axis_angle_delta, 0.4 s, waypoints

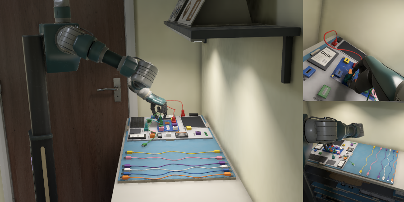R 520 -28 66, 12 6 -99, 93 -36 9, 14, tips 15 27 124, 15 68 126, 7 43 68, -10 42 61, -22 40 55. Camera -209 -1780 593, 35 91 -23, 93 -37 -3

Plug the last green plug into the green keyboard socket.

position: 0.0 0.0 0.2; rotation: -0.18 0.98 -0.04 0.1; gripper: 1.3; thumb: 0.0 0.1 0.0; index: 0.0 -0.1 -0.1; middle: 0.0 0.0 0.5; ring: 0.0 -0.1 0.4; little: 0.0 -0.1 0.4
